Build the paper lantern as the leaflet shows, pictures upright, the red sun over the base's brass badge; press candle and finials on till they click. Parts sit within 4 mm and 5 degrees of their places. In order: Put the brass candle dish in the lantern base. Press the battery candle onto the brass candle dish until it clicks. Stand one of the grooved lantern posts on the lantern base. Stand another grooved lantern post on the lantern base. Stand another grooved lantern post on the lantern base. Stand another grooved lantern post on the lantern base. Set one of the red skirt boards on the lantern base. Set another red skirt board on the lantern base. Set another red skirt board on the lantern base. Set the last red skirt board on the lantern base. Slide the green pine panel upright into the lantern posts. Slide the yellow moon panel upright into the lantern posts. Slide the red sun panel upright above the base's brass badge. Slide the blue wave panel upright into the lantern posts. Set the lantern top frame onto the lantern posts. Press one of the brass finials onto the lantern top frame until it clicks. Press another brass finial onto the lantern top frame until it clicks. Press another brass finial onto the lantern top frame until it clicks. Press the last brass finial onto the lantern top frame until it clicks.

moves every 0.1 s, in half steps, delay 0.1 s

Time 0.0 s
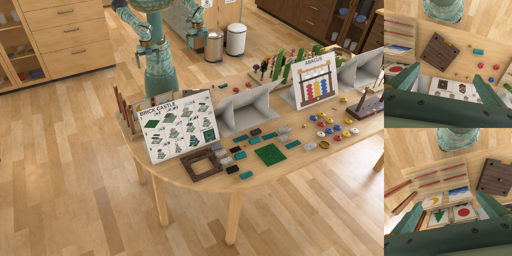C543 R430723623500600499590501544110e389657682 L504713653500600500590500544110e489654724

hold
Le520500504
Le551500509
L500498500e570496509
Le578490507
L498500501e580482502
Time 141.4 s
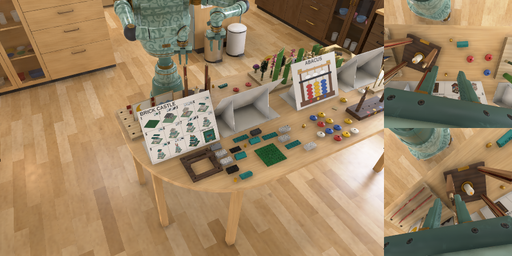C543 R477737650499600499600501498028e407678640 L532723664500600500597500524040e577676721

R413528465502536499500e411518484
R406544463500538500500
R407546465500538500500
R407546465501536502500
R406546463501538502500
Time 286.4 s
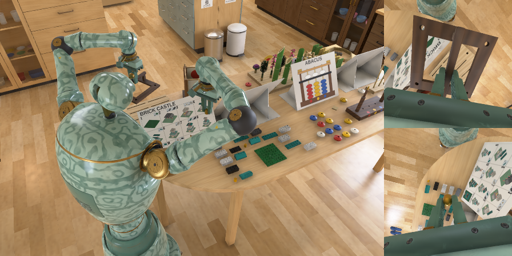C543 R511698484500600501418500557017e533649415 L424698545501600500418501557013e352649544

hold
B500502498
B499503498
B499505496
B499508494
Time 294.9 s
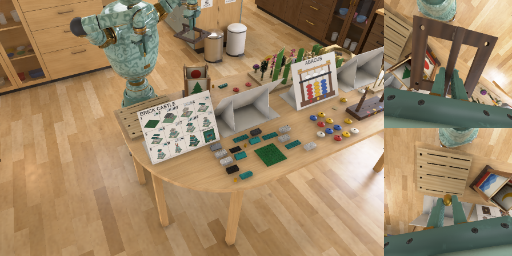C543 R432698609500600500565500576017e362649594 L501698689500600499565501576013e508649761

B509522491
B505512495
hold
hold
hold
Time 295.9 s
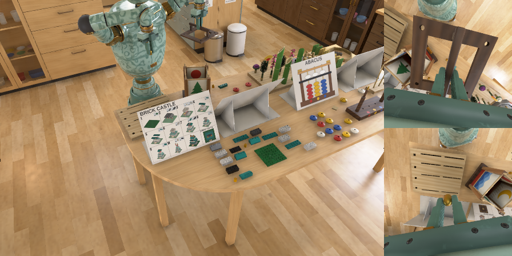C543 R437698612500600500567500574017e366649598 L507699686500600500562500579013e515647756

L472518406499462498500
L471520402499460498500
L470520398498460501500
L469518396497460499500e475504401
L470518400497460499500e482524403
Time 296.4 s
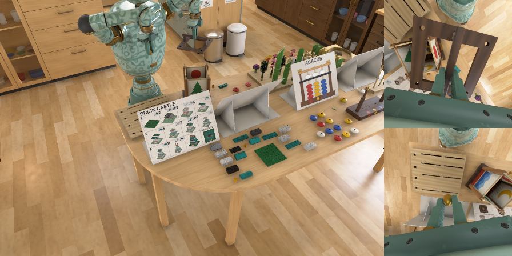C543 R436698612501600500567500574017e366649598 L499704661500600501531500595013e508644729

L470520400497460499500e480534404
L472518406497462499500e478540411
L476514424497468499500e475532428
L483510447498478501500e480524452
L492504473e490514476
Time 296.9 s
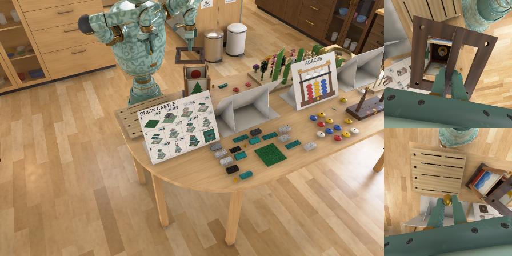C543 R436698612501600500567500574017e366649598 L492709637500600500498500600013e502653707

L498500492498496501500e498504492
Le503502501
hold
hold
L516518499
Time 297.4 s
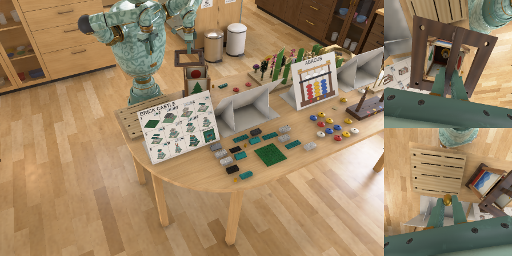C543 R436698612501600500567500574017e366649598 L491710635500600499495501600013e502654707

L534538500499498498500
L544552501
L546556498
L531548499
L515536500
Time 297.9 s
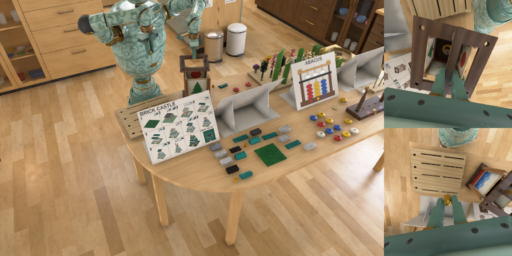C543 R437698612501600500567500574017e366649598 L501722634500600499494501600013e507662706

L503518501
L499504503500498500500
hold
hold
L500500500
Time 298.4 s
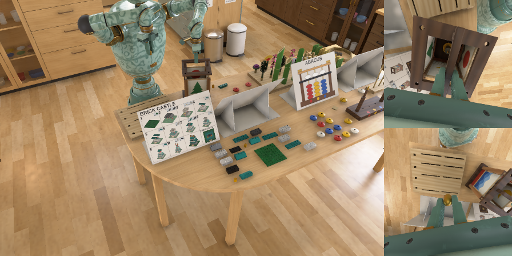C543 R436698612501600500567500574017e366649598 L502725634500600499493501600013e508663706

L500504500
L499508503
L499508503
L500508500
L500508500
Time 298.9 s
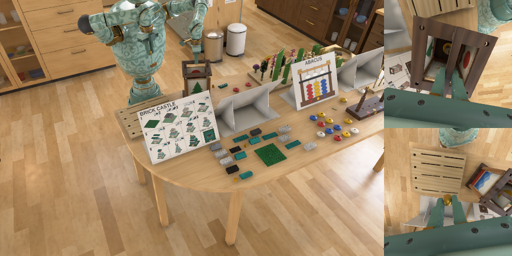C543 R436698612501600500567500574017e366649598 L502728634500600499493501600013e508664706

L498508501
L499508503
L499508503
L499508503
L498508501
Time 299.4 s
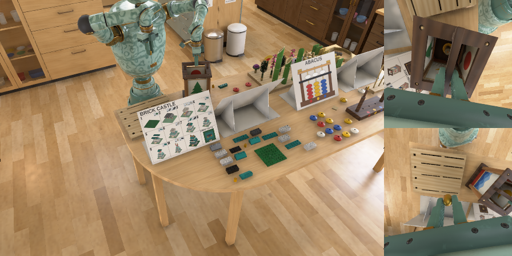C543 R436698612501600500567500574017e366649598 L502731634500600499493501600013e509666706

L498508501
L500508500
L501508502
L501508502
L498508501
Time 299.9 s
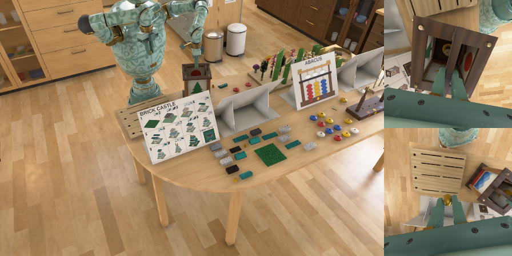C543 R436698612501600500567500574017e366649598 L502733634500600499493501600013e509667706

L498508501
L500498500
hold
hold
hold
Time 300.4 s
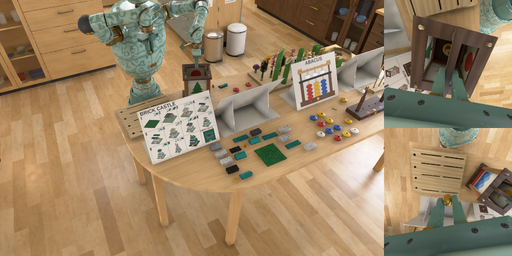C543 R437698612501600500567500574017e366649598 L502733634500600499493501600013e509667706

hold
hold
hold
L499500503500500500521
hold
hold
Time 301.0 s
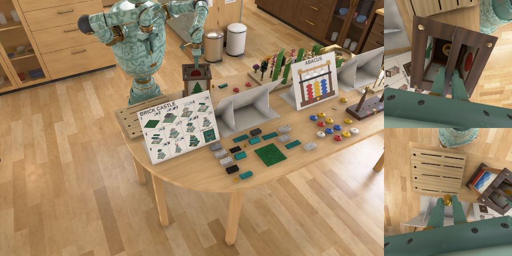C543 R436698612501600500567500574017e366649598 L502733634500600499493501600034e509667706

L500498500
hold
L498498501
hold
hold
R524514503500498500500 L500478500
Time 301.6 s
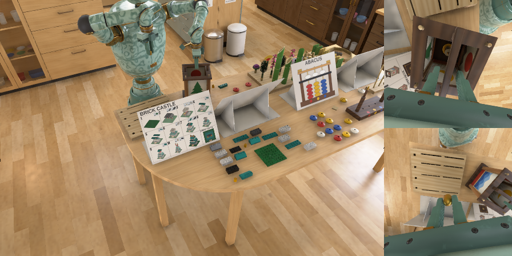C543 R436698612501600500567500574017e366649598 L502733634500600499493501600034e509667706

R552530506500496500500 L501458504500502500500
R574544510500494500500 L506448525500510500500
R585550511499494498500 L506452551500520500500
R592554511499494498500 L508468577500530500500
R592554511499494498500 L508490598500540500500
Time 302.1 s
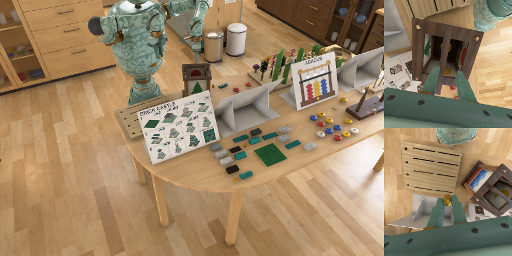C543 R453708613500600500564500577017e386652597 L503723641501600499504501600034e513661716

R593556510499494498500 L509500608503544501500
R592554511499494498500 L511500608503542501500
R590554511499494498500 L509502608503544501500
R585552511499494498500 L507502609503544501500
R561550508499494498500 L509502606503542501500
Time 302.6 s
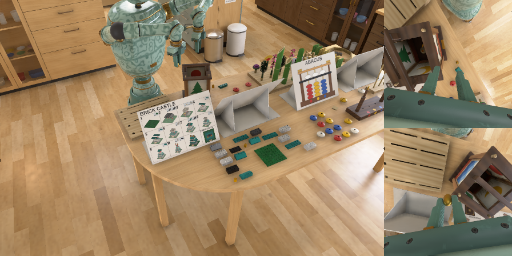C543 R478723616499600500559501581017e410662602 L506723669500600498542501591034e523663743

R535544504 L509502600502540499500
R513526500499498496500 L505500580502532499500
L502500558504524501500
R498500501 L501500531504514501500
hold
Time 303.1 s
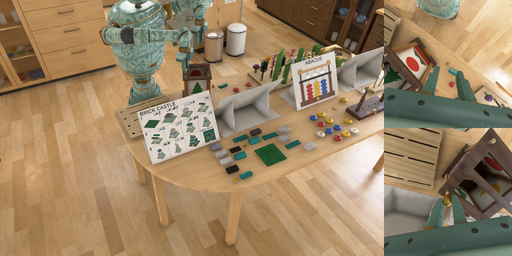C543 R484731616500600499557500582017e414667603 L508723690500600499566500575034e525668761

hold
L498500501500500500500
hold
hold
R498502501503500501500
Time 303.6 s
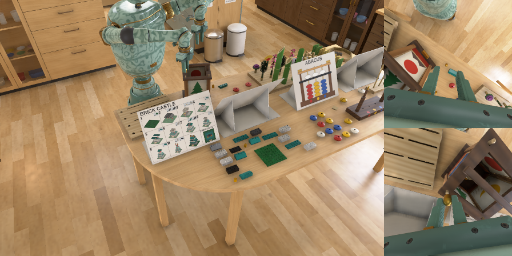C543 R484731616500600500557500582017e414667603 L508723690500600500567500574034e525668761

R497506499503500503500
R499508498
R500508500
R500508500
R497508499
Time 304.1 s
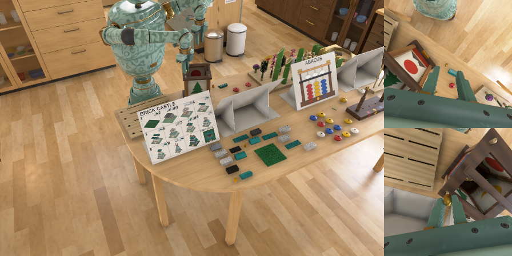C543 R484733616499600501557500582017e415668603 L508723690500600500567500574034e525668761

R497508499
R498508501
R500508500
R500508500
R500510500
